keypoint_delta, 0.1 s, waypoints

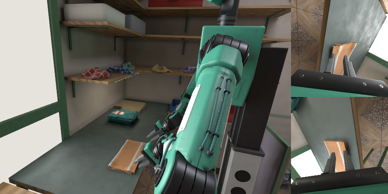R 58 525 893, -70 70 14, 66 71 -26, 22. L -5 524 654, -66 70 27, -70 -70 12, 21. Base. Camera 1387, 1 28 96, 100 -5 0

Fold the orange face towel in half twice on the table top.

R500501501500500500500499500 L500499501501502499502501499 B500500500
